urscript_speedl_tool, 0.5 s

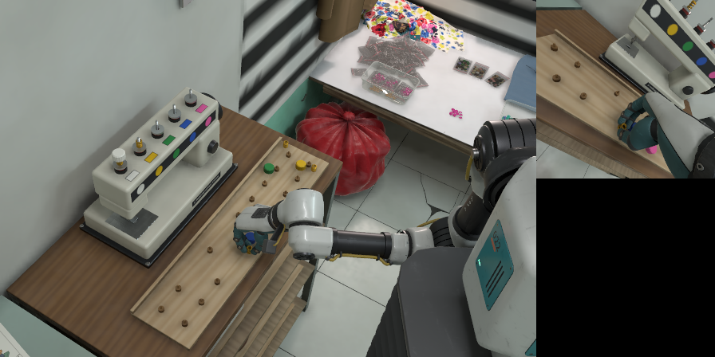R 44 1167 824, 0 100 -1, -86 0 51, 5, tips 15 37 124, 24 57 125, 6 56 125, -10 40 61, -21 40 56. Base. Camera 1207, 5 75 66, 100 -7 0

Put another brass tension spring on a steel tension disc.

speedl(in_tool([-0.008, 0.041, -0.187, 0.00, 0.00, 0.00]), a=5)
rq_move(255)
set_thumb([0.000, 0.000, 0.000])
set_index([0.000, 0.000, 0.000])
set_middle([0.000, 0.000, 0.000])
set_ring([0.000, 0.001, -0.008])
set_little([0.000, 0.002, -0.004])
set_base([0.000, 0.000, 0.000])
